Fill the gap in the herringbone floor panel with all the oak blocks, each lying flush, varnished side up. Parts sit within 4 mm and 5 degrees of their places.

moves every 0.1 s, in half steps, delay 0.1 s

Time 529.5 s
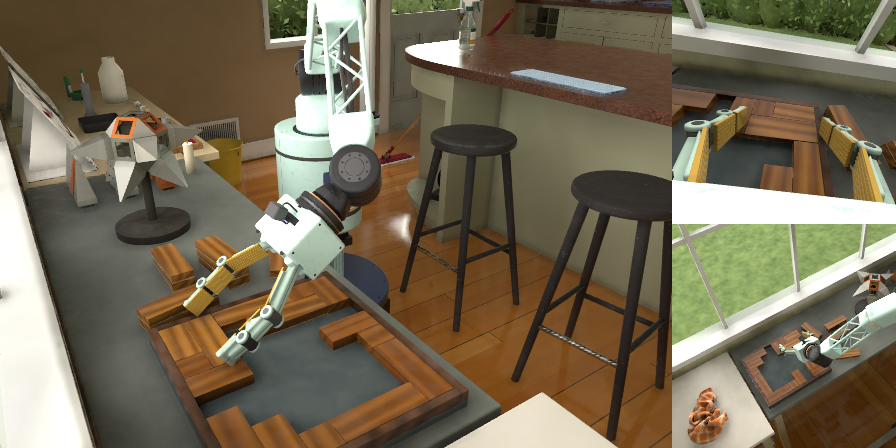C526 R448631429430558457448500585140e500501551

R498468513500498500515
R496460538
R493466562501498498500
R489470582501496498500
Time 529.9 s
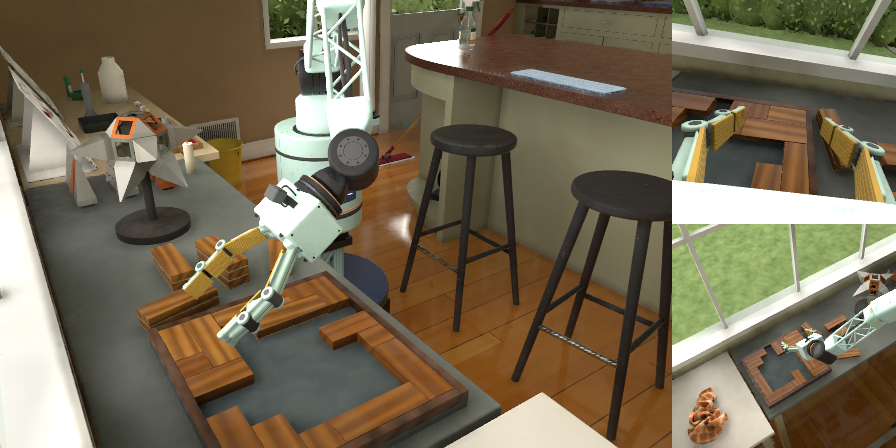C526 R448625435431558456446500584150e499495555

R486476594503496499500
R486484601503496499500
R486488601504496498500
R485490600506498499500
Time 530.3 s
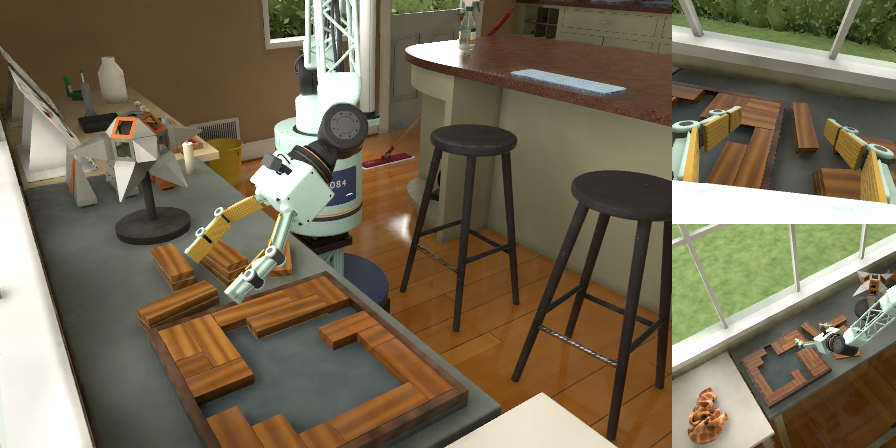C526 R445620456434558452441501581155e497479566

R483494602506498499500
R486496601506498499500
R486496598504500498500
R487500585504500498500
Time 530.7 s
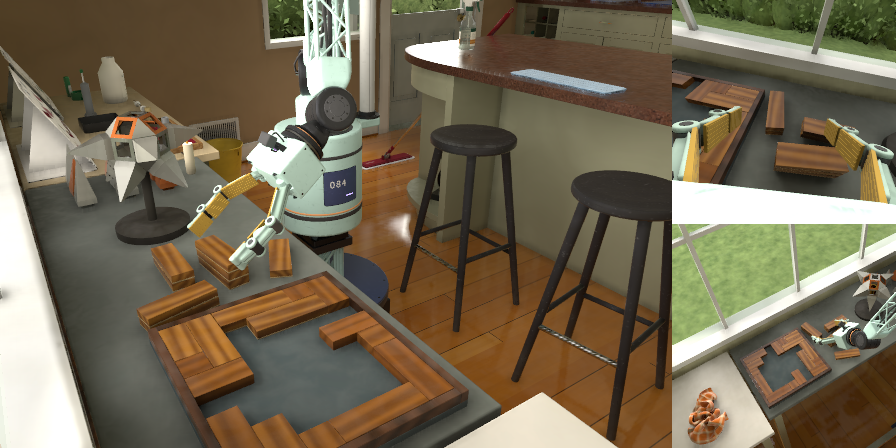C526 R442618478437559449438501578155e493467577

R487504571506500499500
R492510552
R494514534503502499500
R496514517
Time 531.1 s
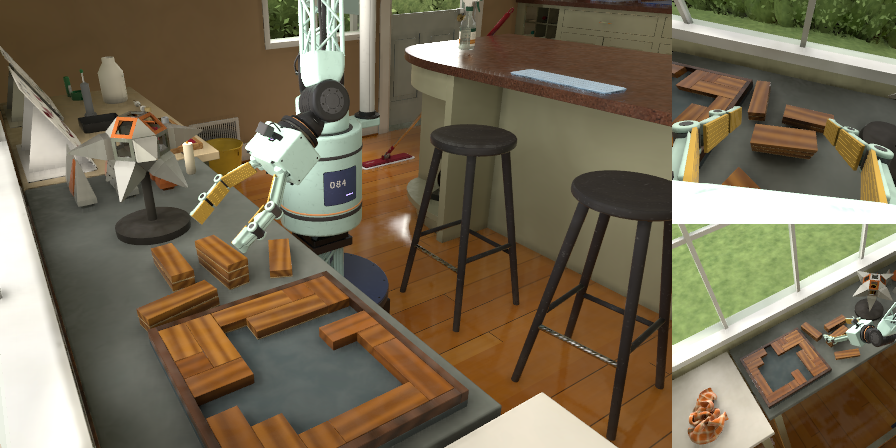C526 R441619492439560448436501577154e491461584

R498508503
R500506500
hold
hold
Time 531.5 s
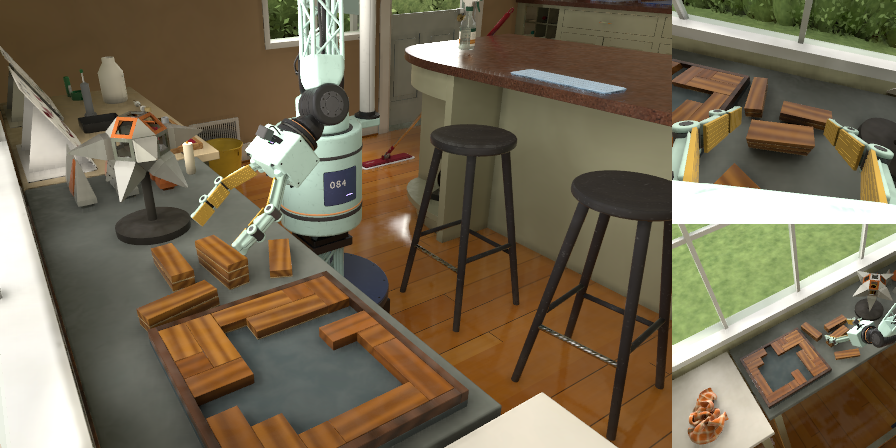C526 R440621493438560449437500577155e491462583

hold
R500510500
R500520500502498501500
R500522500
R499518502
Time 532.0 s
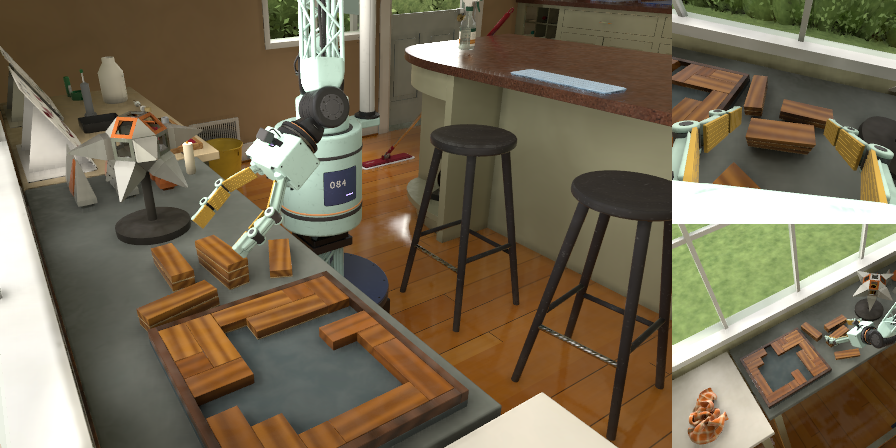C526 R440623493438560450436500577154e491463581

R500512500
R500508500
hold
hold
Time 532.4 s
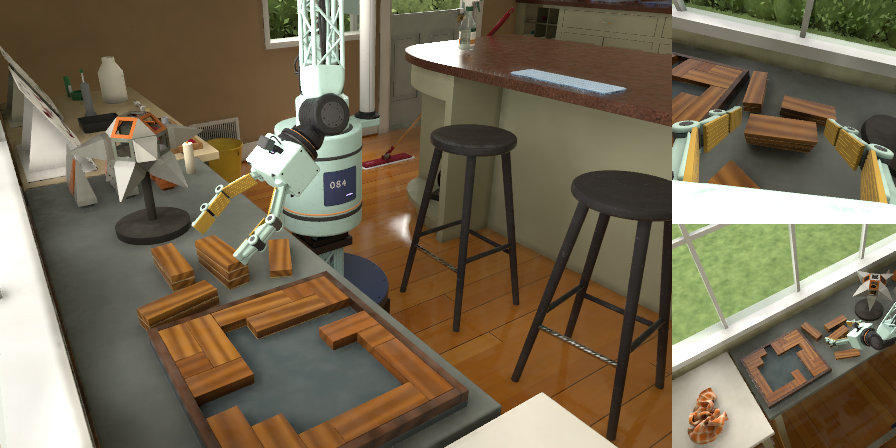C526 R440626493438560449436499577155e491465579

hold
R498500499500500500470
hold
R500500500
hold
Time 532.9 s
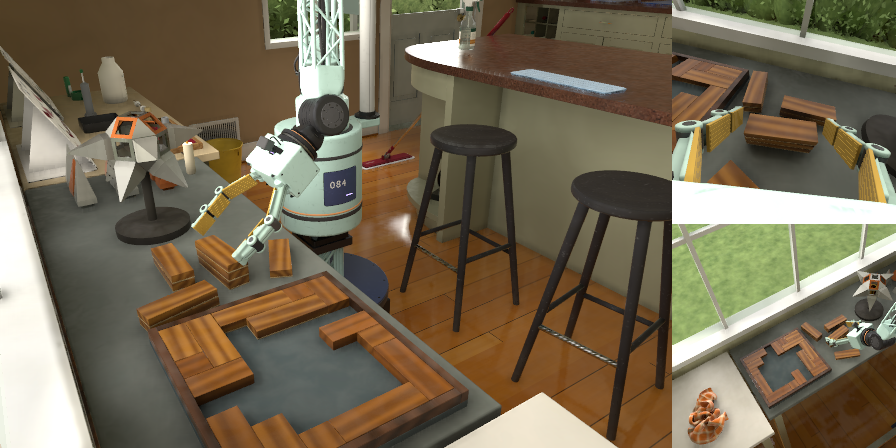C526 R440626493438560449436499577144e491465579

hold
hold
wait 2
R504488491
R509478475
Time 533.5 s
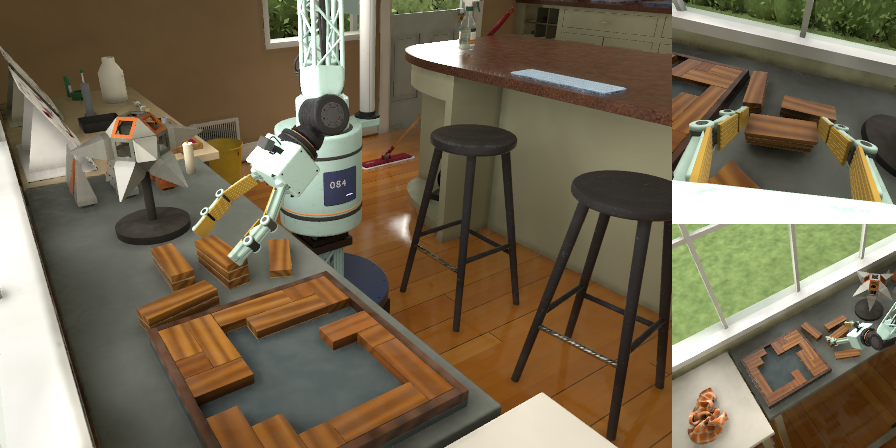C526 R440626493438560449436499577133e491465579

R517476449501504498500
R526484424498506499500
R534490408498506499500
R536494402497504501500
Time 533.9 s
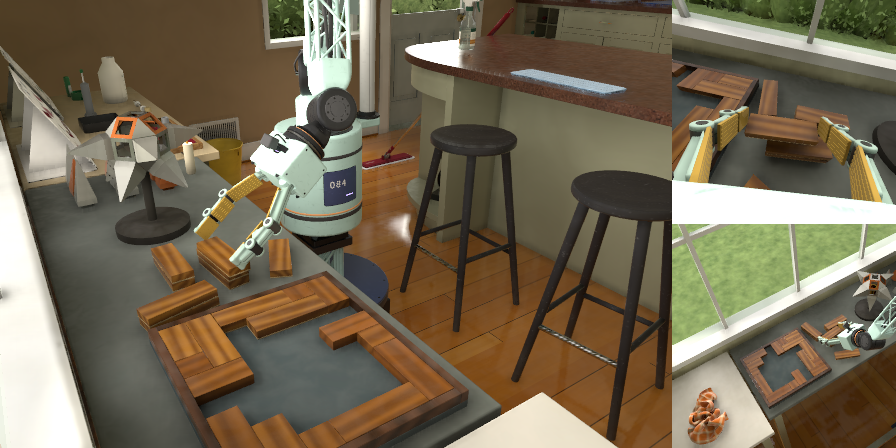C526 R445622480437561452439499579133e494466578

R535498399497502501500
R535498399496502502500
R534500398496502502500
R534502398494502501500
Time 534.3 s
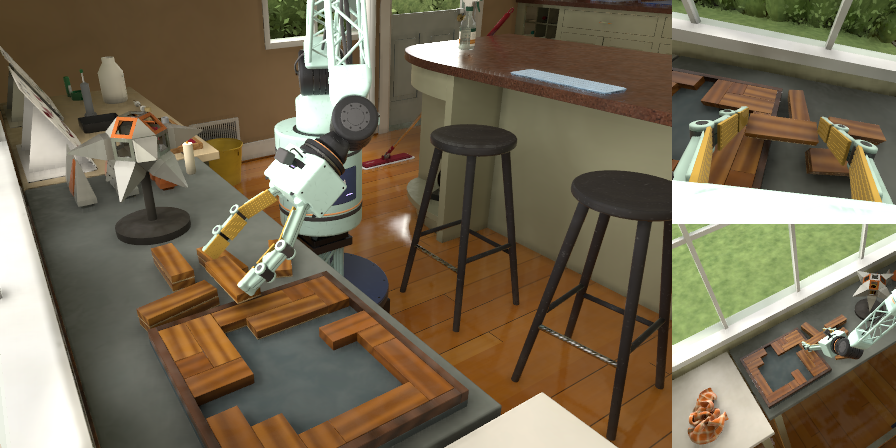C526 R453621458434562456444498583133e500475570

R535504399494502501500
R533504402494500501500
R528506411496500502500
R523506424494500501500
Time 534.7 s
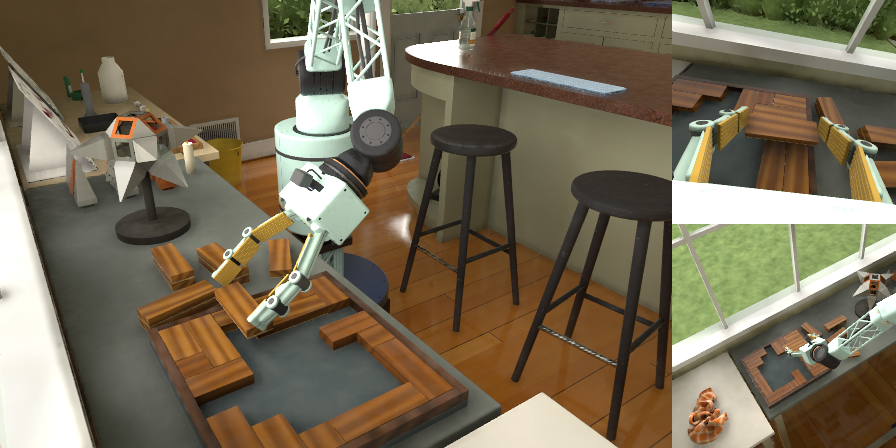C526 R460623436433562460447498585133e505490559

R517508444
R511512464495498504500
R504512483
R501512496
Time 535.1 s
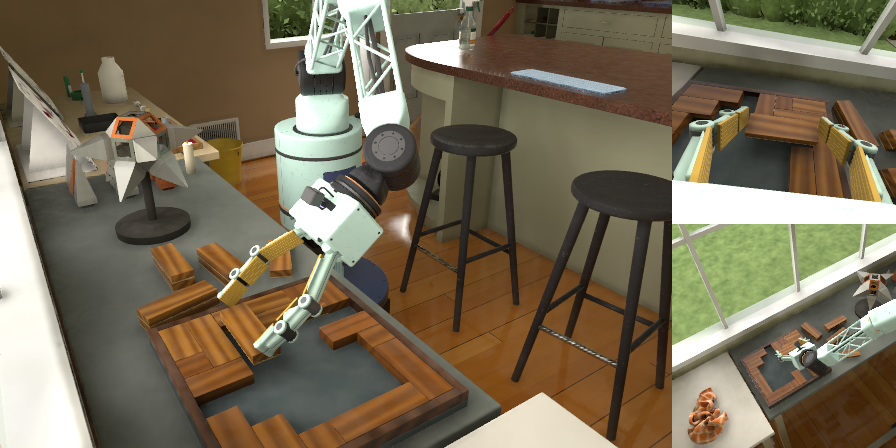C526 R464625425432561460448499586133e508501552

R499508502498498499500
R500506500
hold
hold
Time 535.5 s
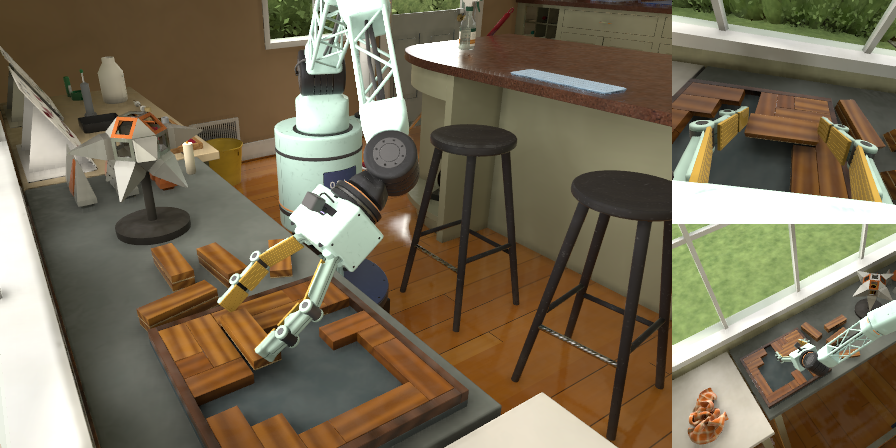C526 R464626425432560458447500585133e508502552

hold
hold
hold
R499500502
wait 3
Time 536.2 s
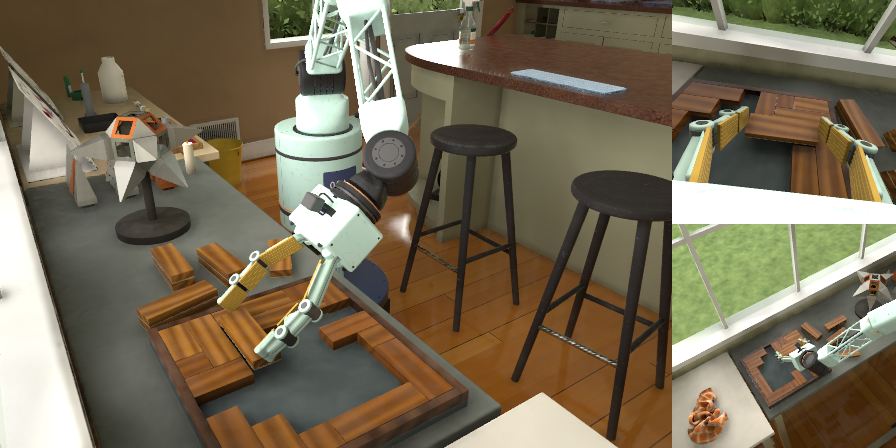C526 R464627425432560458448500585133e508502552

R500502500
R500506500
R500508500
R502508501
R501508503
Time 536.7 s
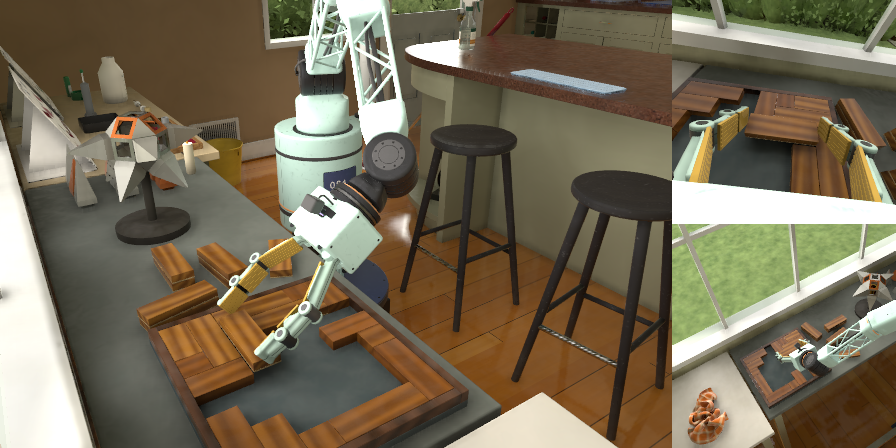C526 R464628425432560458448500585133e508502552

R499508502
R497510501
R497510501
R499508502
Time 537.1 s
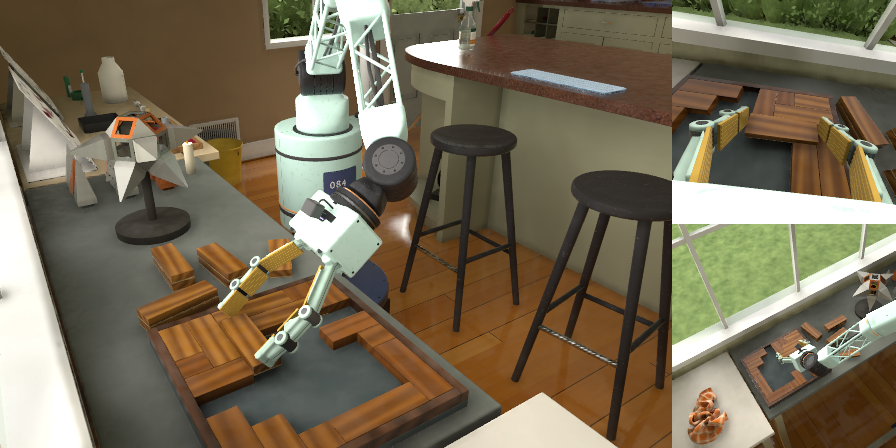C526 R463630426432560458448500585133e508503551

R499506502
R499504502500500500510
R499502502500500500506
hold
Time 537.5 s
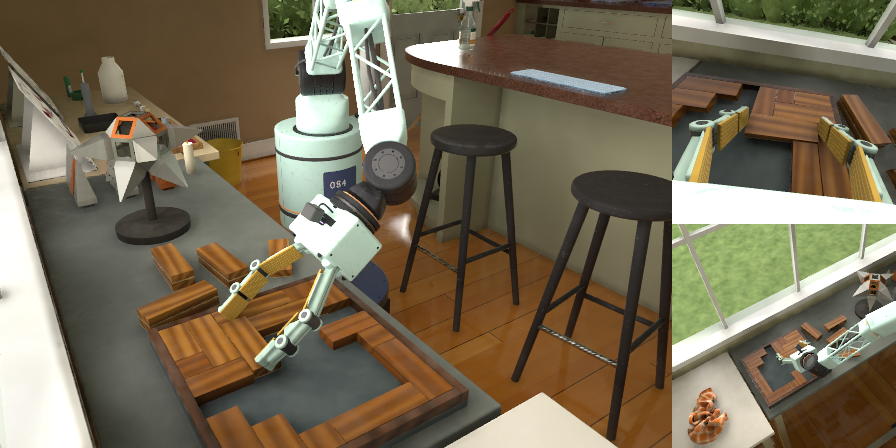C526 R463631426432560458448500585135e508504551

hold
hold
hold
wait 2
R496486502
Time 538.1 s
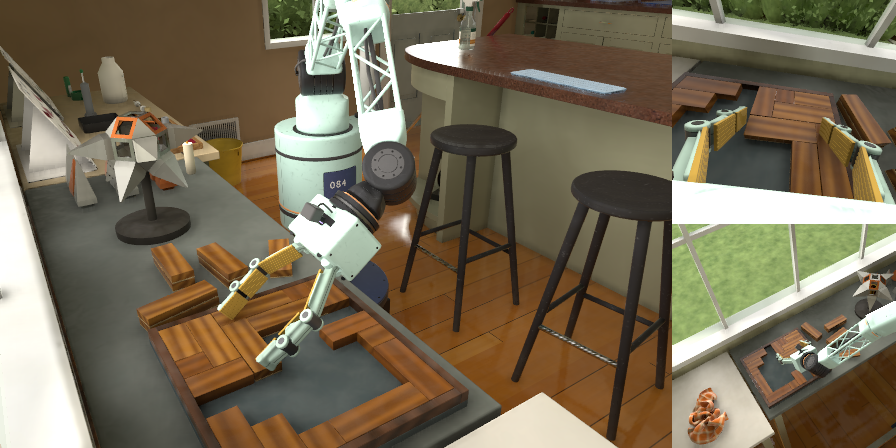C526 R463631426432560458447500585140e508504551

R493472507500498500500
R479464522499496502500
R463470535499494502460
R447474549499492502460
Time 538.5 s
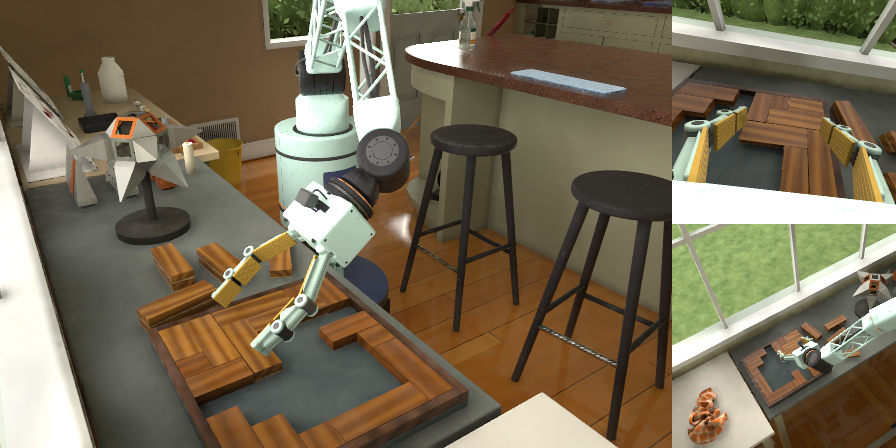C526 R460625429432559456445500584140e506499553

R436482561499490502460
R431488565499490502500
R431492565501492503460
R433494561501492503460
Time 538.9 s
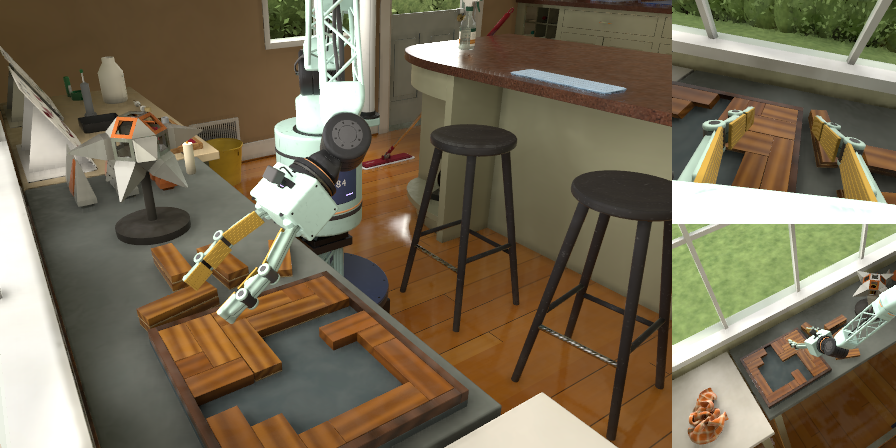C526 R446622442436557449438501579107e497485561

R437496559501492503464
R444502552501494503500
R455504542501496503500
R467510531501498503500
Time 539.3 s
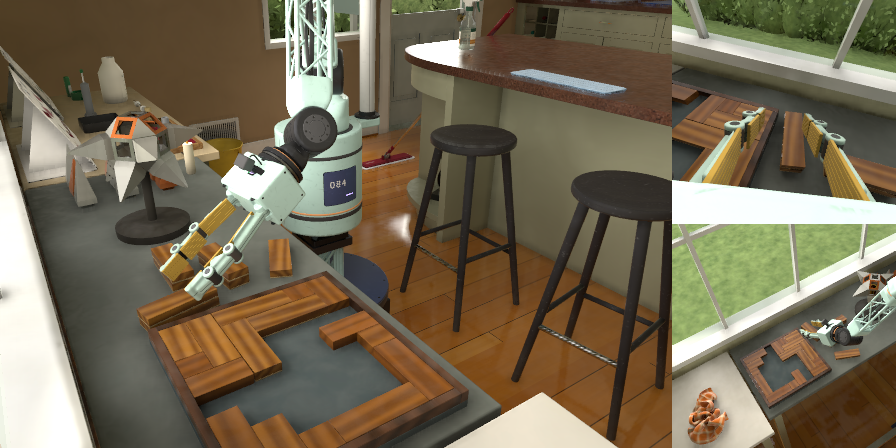C526 R433621454439555443433500574068e487477568

R480512520
R490514508
R496510502
hold
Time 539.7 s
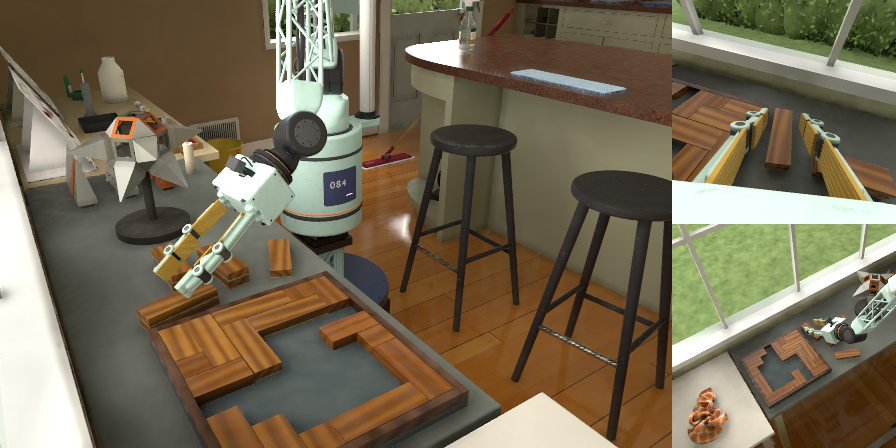C526 R429624458439554443432500573064e484477568

R500502500
hold
hold
R500510500
R500520500
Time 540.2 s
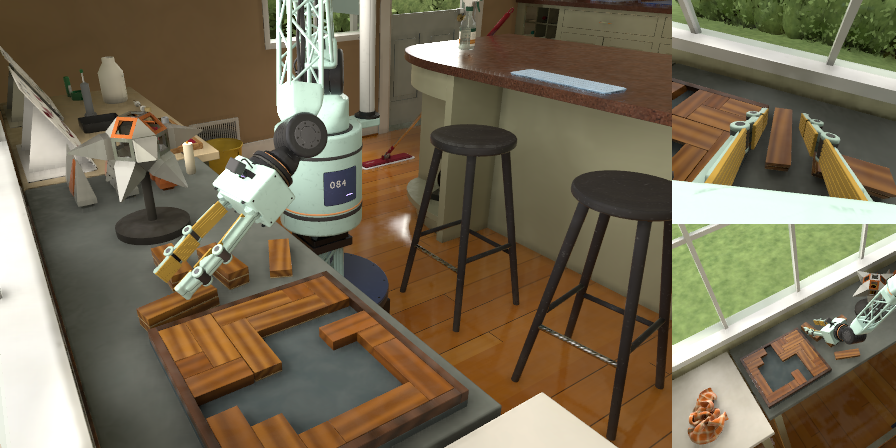C526 R429624458438554443432500574064e484477568

R500524500500498500500
R500518500
R500512500
R500508500
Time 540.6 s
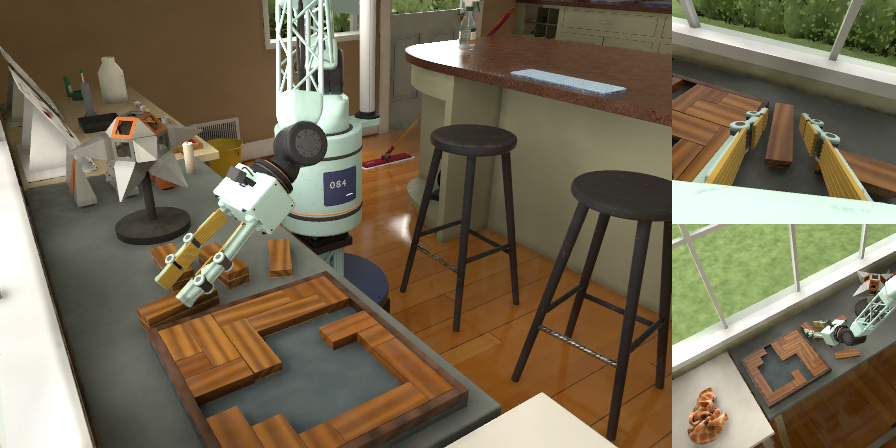C526 R429628458439555443432500573064e483480565

hold
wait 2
R500500500500500500470
hold
hold
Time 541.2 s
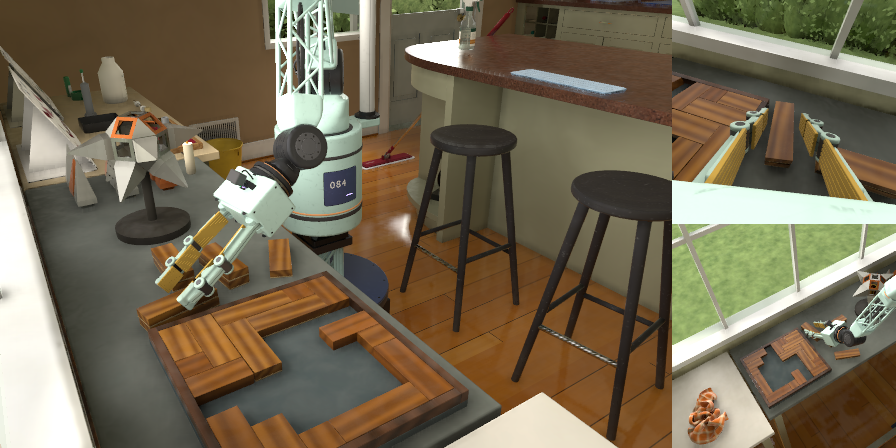C526 R429629458439555443432500573064e483481565

hold
hold
hold
hold
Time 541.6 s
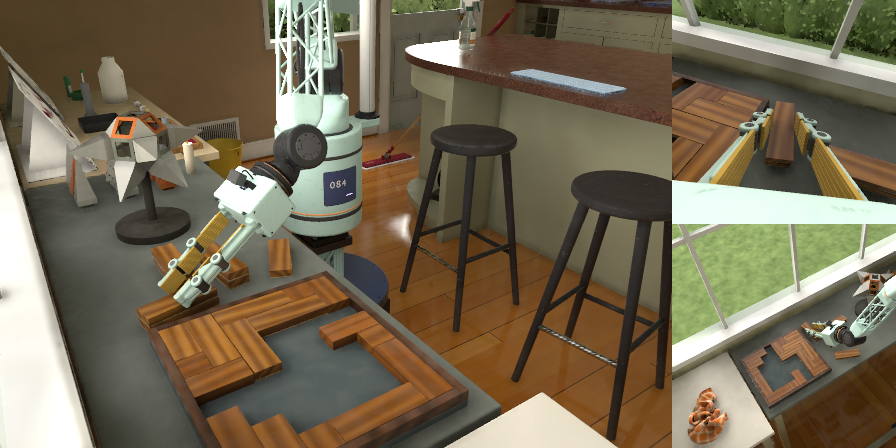C526 R429629458439554443432500573043e483481565

hold
R503484495
R509466487500502500500
R524460468501504498500
R538466446500506500500
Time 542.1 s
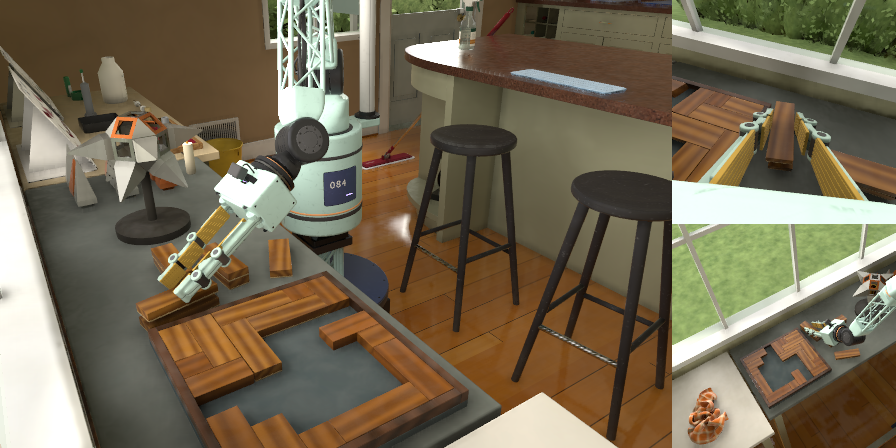C526 R431625456438555443432500573043e484479566

R551478426499508502500
R558486416499508502500
R560492413497508501500
R563494412496506502500
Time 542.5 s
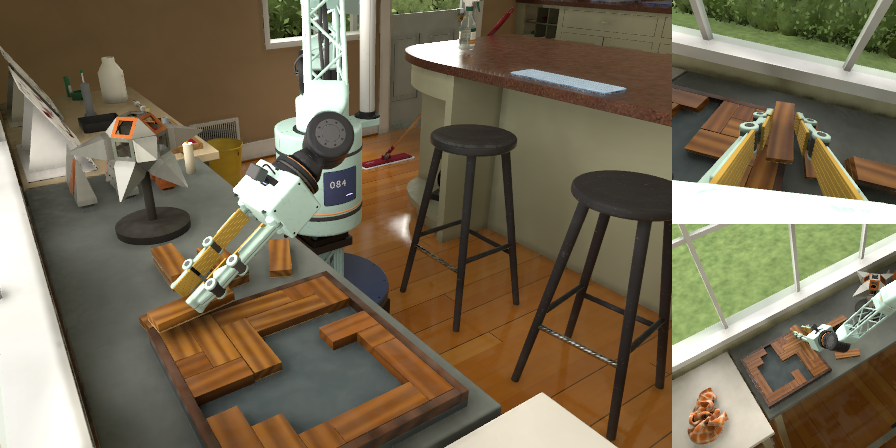C526 R442621439435556449438499578043e492483562

R561498411496506502500
R558500411496506502500
R558502411494504501500
R556504415493504503500
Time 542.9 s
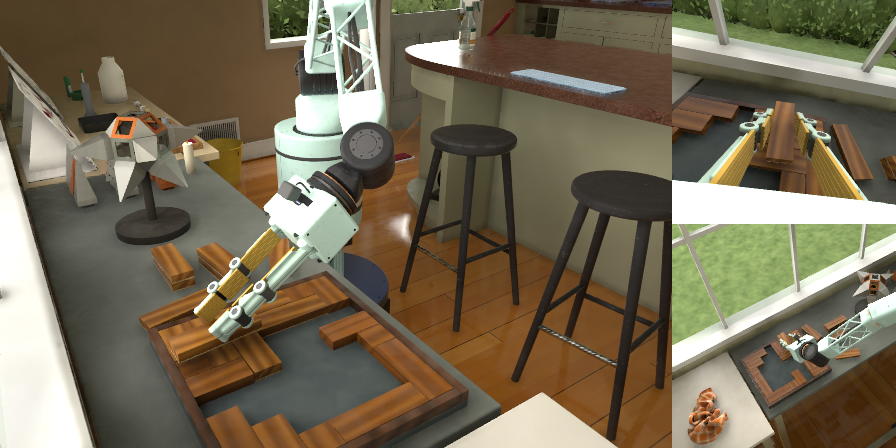C526 R456620420431557455444498583043e502498553

R551504423495504504500
R542506436495502504500
R529510452493500503500
R518514466
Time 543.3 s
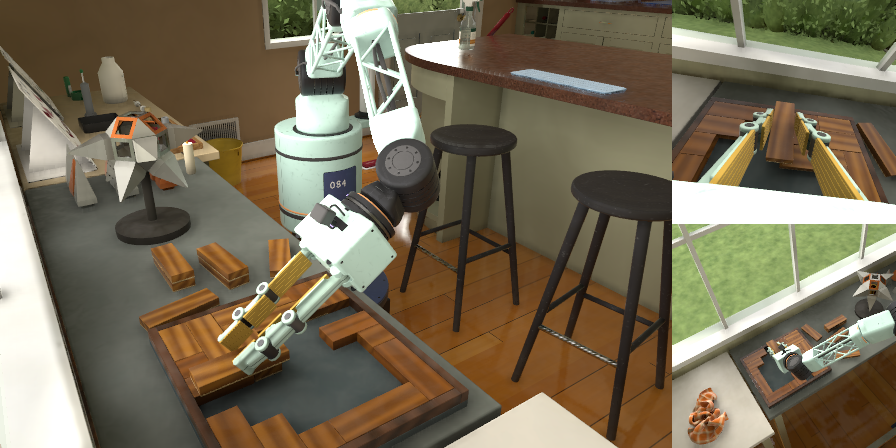C526 R467622405429557458448499585043e510517544

R507512483495498504500
R501510496
R497508501
hold
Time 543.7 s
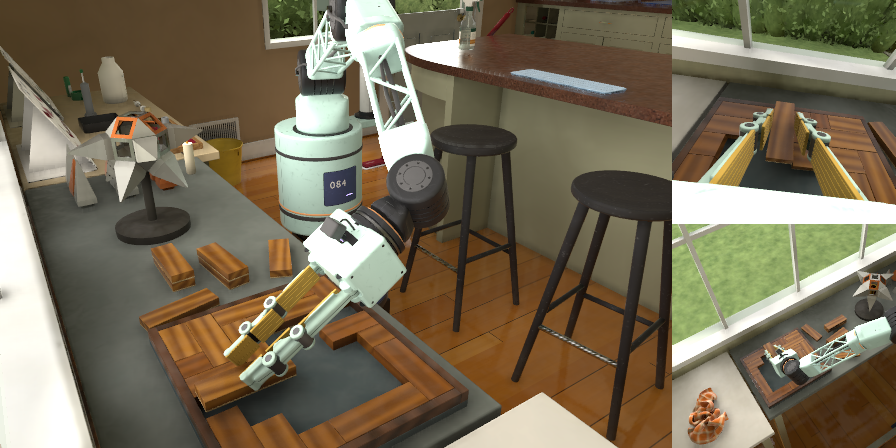C526 R468625401428554456448500585043e512524542

hold
R500500500
hold
hold
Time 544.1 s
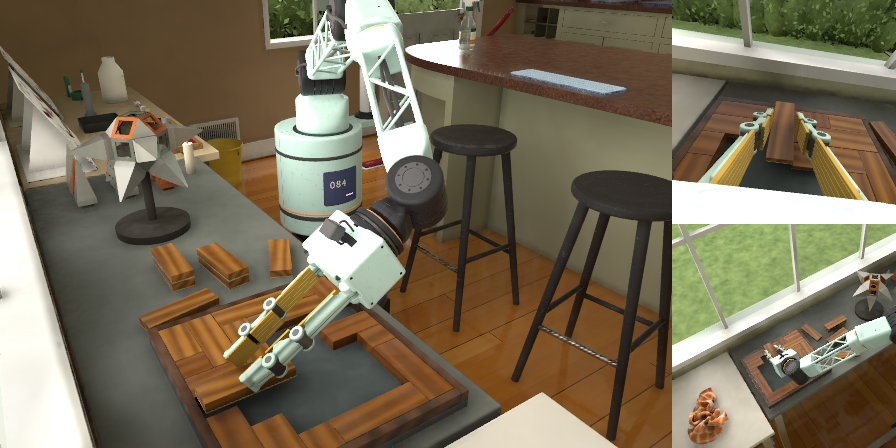C526 R468625402429554456448500585043e512524542

hold
R500502500
R499506502
R499508502
R500508500
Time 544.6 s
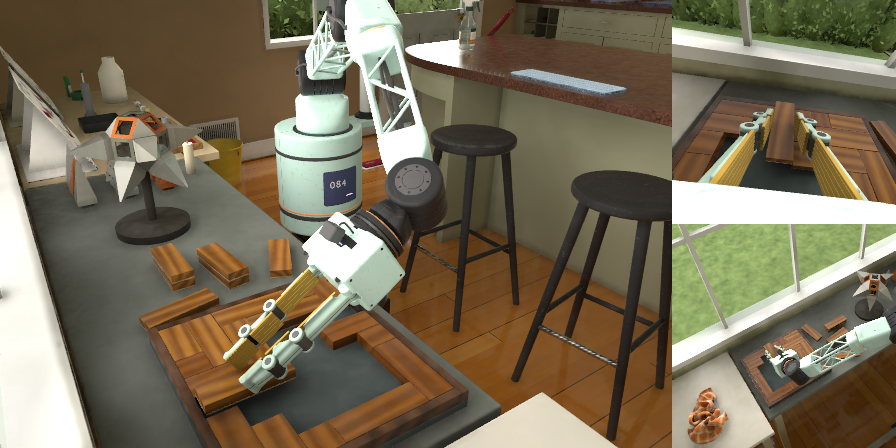C526 R468626402428554456448500585043e512524542

R500508500
R498510499
R498510499
R498510499
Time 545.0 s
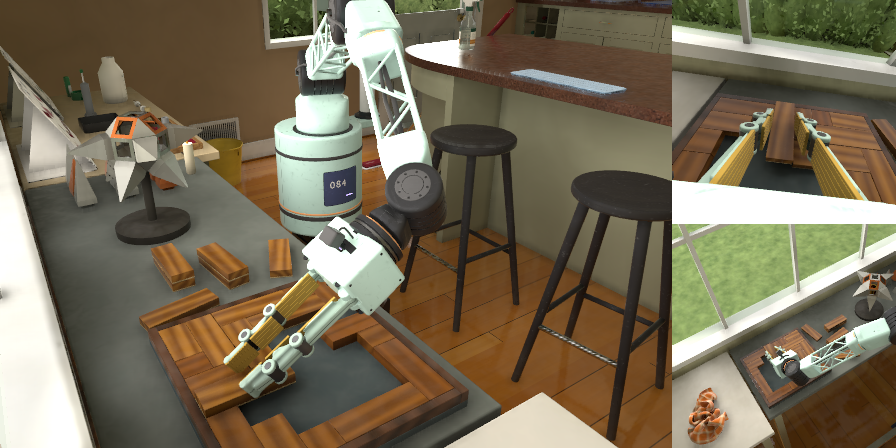C526 R468628402428554456448500585043e512525541

R499508502
R499506502500500500510
R500502500500500500505
hold
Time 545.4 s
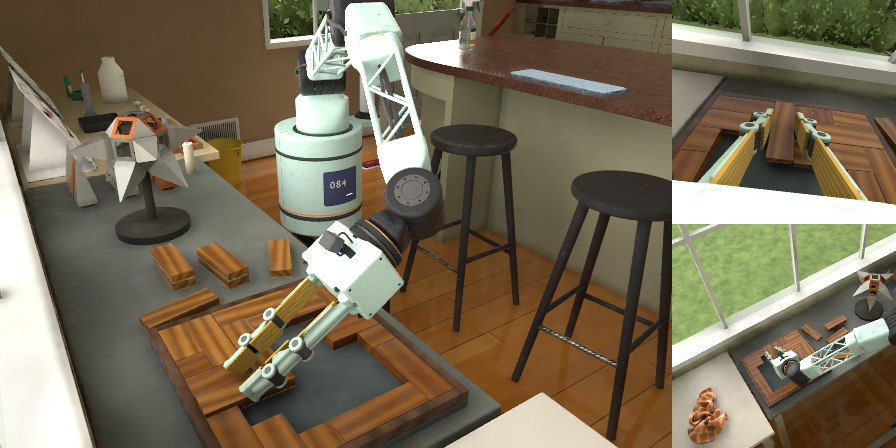C526 R468630402428554456448500585043e512526541

hold
hold
hold
R496486509
R492474526501498498540
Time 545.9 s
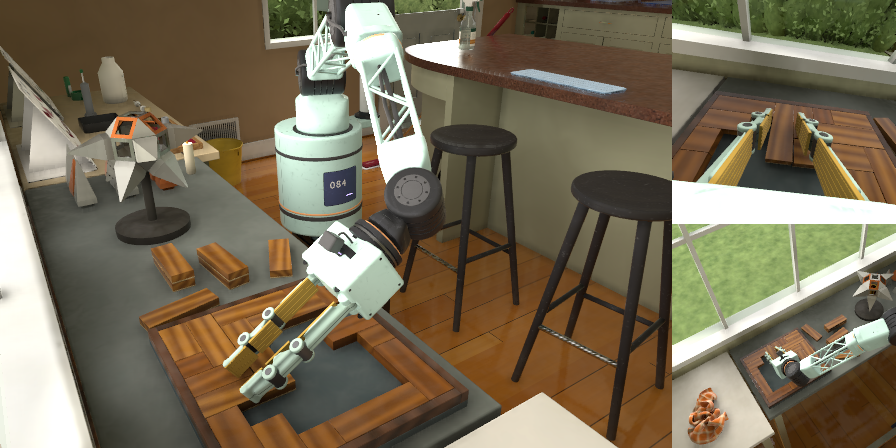C526 R468629402428554456448500585049e512526541

R485470552501496498540
R477478576502496497540
R471484591502498497540
R467488601504498498540
